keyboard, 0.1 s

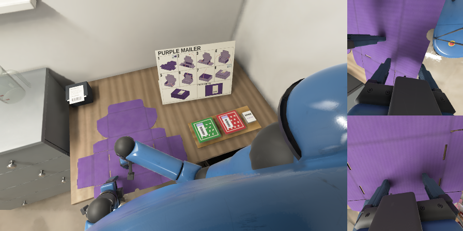R -177 804 209, 0 100 1, 95 0 32, 90. L -256 809 98, -11 91 41, 23 42 -88, 75. Base. Camera 1599, 0 86 50, 100 0 0

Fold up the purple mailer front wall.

L> a1 r8 w2
